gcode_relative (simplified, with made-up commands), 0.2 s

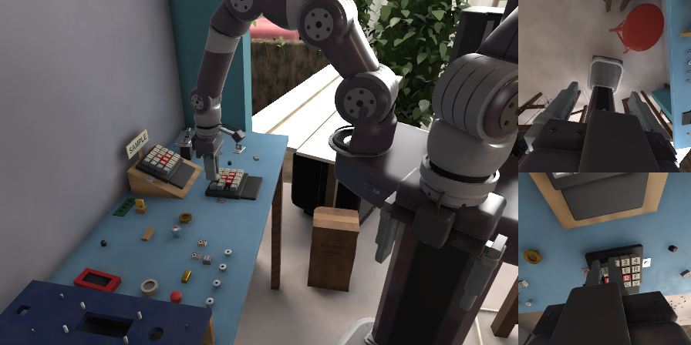R 171 -563 54, 0 0 -100, -84 -54 0, 17. L 332 56 250, 0 0 -100, 0 -100 0, 94. Base. Camera 690 123 585, -61 -59 -53, -69 72 -1

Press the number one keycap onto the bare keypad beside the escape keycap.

T1 G91 G1 X-0.4 Y-0.6 Z-2.9 A0.0 B0.0 C0.0 S13.8
